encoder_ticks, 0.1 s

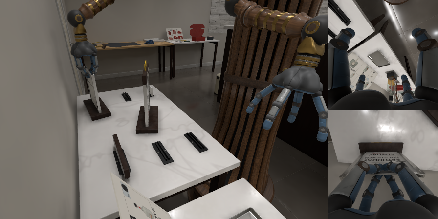R joints 78 75 -115 67 89 -62 -36, 563 -721 227, 0 6 -100, 89 46 3, 6, tips 0 -13 177, 11 -1 177, -2 13 177, -13 2 177. L joints -93 57 142 131 -18 -77 -75, 389 207 209, 25 -3 -97, -94 22 -25, 195, tips 0 110 179, 110 0 179, 0 -110 179, -110 0 179. Torso joints 666. Base. Camera 1022 234 519, -67 -58 -47, -65 76 0
2936,2905,738,2812,3059,1346,1640,6,0,-13,177,11,-1,177,-2,13,177,-13,2,177,995,2698,3660,3543,1847,1177,1197,195,0,110,179,110,0,179,0,-110,179,-110,0,179,666,0,0,2048

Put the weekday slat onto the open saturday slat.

2936,2902,738,2808,3059,1346,1636,7,0,-13,176,12,-1,177,-2,14,177,-13,1,177,994,2699,3659,3543,1847,1177,1197,195,0,110,179,110,0,179,0,-110,179,-110,0,179,665,0,0,2048
